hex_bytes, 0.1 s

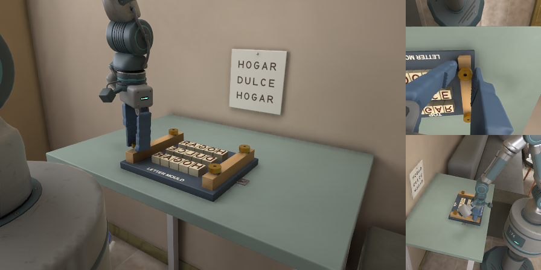R -167 252 680, -4 100 6, -62 -7 78, 35. Base. Camera 311, 1 32 95, 100 -2 0

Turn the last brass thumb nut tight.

8327FC7F57FD84B5419D0800800800
